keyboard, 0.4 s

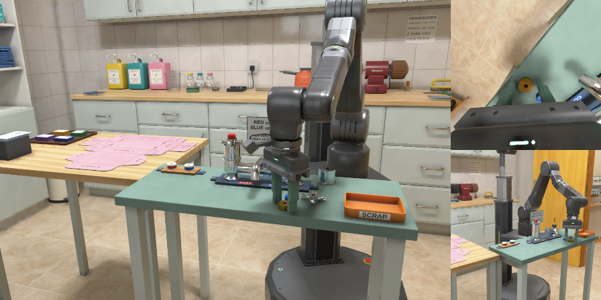R 126 340 755, 0 100 0, -46 0 89, 46. Camera 1175, -1 27 96, 100 3 0

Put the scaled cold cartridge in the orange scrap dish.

> d1 r19 w1 x3
